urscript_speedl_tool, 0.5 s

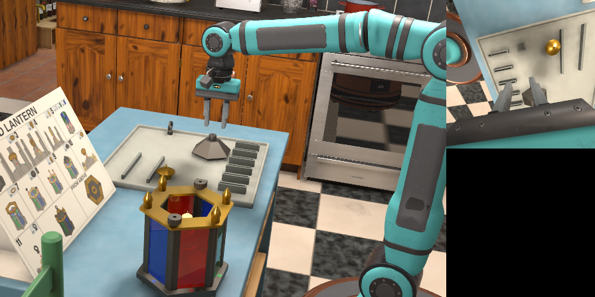R 27 556 1466, 1 100 -1, -99 1 16, 35. Camera 731, 3 39 92, 100 -8 0

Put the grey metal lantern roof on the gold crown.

speedl(in_tool([-0.222, 0.039, 0.059, -0.01, 0.01, 0.03]), a=5)
rq_move(174)
